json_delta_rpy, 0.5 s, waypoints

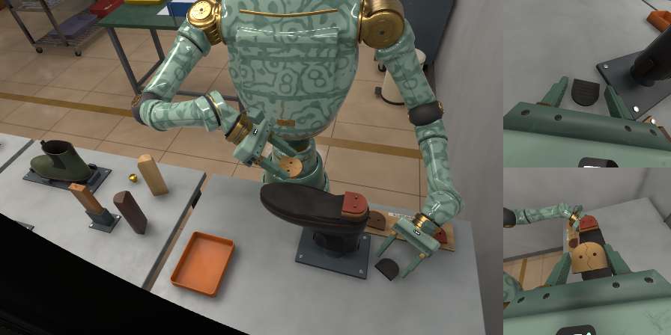R 433 55 338, 7 79 -61, 100 -8 1, 62. L 480 343 30, 64 -53 -55, -64 -77 0, 68. Base. Camera 930 153 887, -63 -24 -74, -24 97 -11

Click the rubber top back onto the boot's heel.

{"right": {"position": {"x": -0.1, "y": 0.2, "z": 0.3}, "grip": 0.46}, "left": {"position": {"x": 1.1, "y": -1.1, "z": -10.9}, "rotation": {"roll": 0.1, "pitch": 0.0, "yaw": 0.0}}, "base": {"forward": 0.0, "left": 0.1, "turn_left": 0.0}}
